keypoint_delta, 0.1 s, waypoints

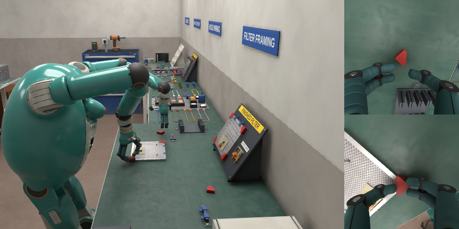R -193 656 1388, 9 99 11, -66 14 -74, 17, tips 0 -18 130, 12 16 131, -12 16 131. L -51 626 1755, -2 99 14, -13 -14 98, 24, tips 0 21 130, 12 -20 131, -12 -20 130. Base. Camera 676, 0 30 95, 100 0 0

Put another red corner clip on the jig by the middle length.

R503505504491502489511498511t500505497i500495497m500494497 L500500500501500495499499503t500500501i500500500m500500500 B500500500
